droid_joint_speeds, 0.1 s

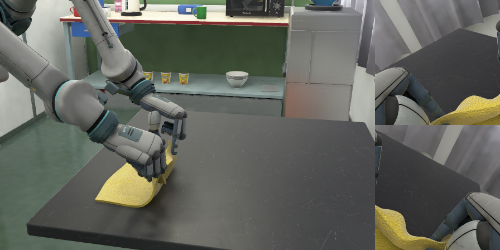R joints 121 12 20 82 -77 2 62, 687 -78 49, 9 28 -96, 97 18 15, 0, tips 16 36 121, 17 55 121, 7 32 72, -8 29 65, -17 31 57. L joints 130 -12 10 91 35 14 -15, 669 37 55, 19 -23 -95, -97 -17 -16, 0, tips 17 -35 121, 17 -54 120, 7 -33 72, -8 -29 65, -17 -31 58. Torso joints 693. Camera 1048 -745 436, -37 86 -35, 92 40 0

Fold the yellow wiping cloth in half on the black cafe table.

[0.32, -1.12, -1.14, 0.57, 0.95, 1.55, -0.59, 1.00, 0.000, 0.000, 0.000, 0.000, 0.000, 0.000, 0.000, 0.000, 0.010, 0.005, 0.006, 0.011, 0.000, 0.000, 0.000, 0.09, 0.01, 0.22, 0.50, -0.49, 0.88, 0.07, 1.00, 0.000, 0.000, 0.000, 0.000, 0.000, 0.000, 0.000, 0.000, 0.000, 0.000, 0.000, 0.000, 0.000, 0.000, 0.000, -0.002]
